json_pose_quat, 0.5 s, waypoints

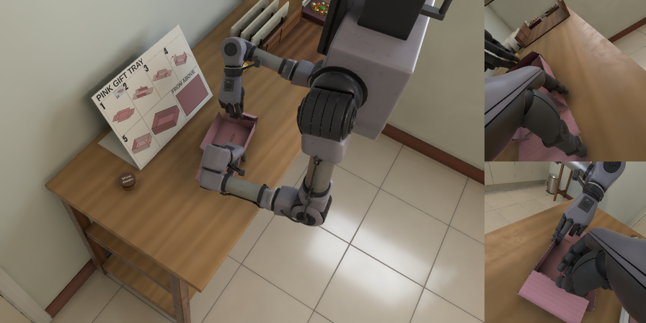R 343 -100 90, -25 -7 -96, -13 99 -4, 7, tips 15 36 124, 21 59 125, 5 58 125, -11 40 66, -27 37 59. L 278 76 16, -7 -2 -100, 1 100 -2, 91, tips 15 6 124, 25 -96 127, 5 -102 125, -11 -40 64, -27 -38 59. Base. Camera 10 874 1292, 17 -54 -82, -92 -40 7
{"right": {"position": [0.343, -0.100, 0.090], "rotation": [0.129, 0.063, -0.989, 0.029], "gripper": 0.007, "thumb": [0.015, 0.036, 0.124], "index": [0.021, 0.059, 0.125], "middle": [0.005, 0.058, 0.125], "ring": [-0.011, 0.040, 0.066], "little": [-0.027, 0.037, 0.059]}, "left": {"position": [0.278, 0.076, 0.016], "rotation": [0.033, -0.006, -0.999, 0.011], "gripper": 0.091, "thumb": [0.015, 0.006, 0.124], "index": [0.025, -0.096, 0.127], "middle": [0.005, -0.102, 0.125], "ring": [-0.011, -0.040, 0.064], "little": [-0.027, -0.038, 0.059]}, "base": [0.000, 0.000, 0.000]}

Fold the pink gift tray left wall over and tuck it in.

{"right": {"position": [0.346, -0.183, 0.108], "rotation": [0.035, 0.043, -0.994, -0.098], "gripper": 0.021, "thumb": [0.015, 0.030, 0.124], "index": [0.022, 0.065, 0.125], "middle": [0.005, 0.065, 0.125], "little": [-0.027, 0.038, 0.059]}, "left": {"position": [0.278, 0.075, 0.015], "rotation": [0.033, -0.006, -0.999, 0.010], "gripper": 0.088, "index": [0.025, -0.099, 0.126], "middle": [0.005, -0.100, 0.126], "ring": [-0.011, -0.040, 0.065], "little": [-0.027, -0.038, 0.058]}}
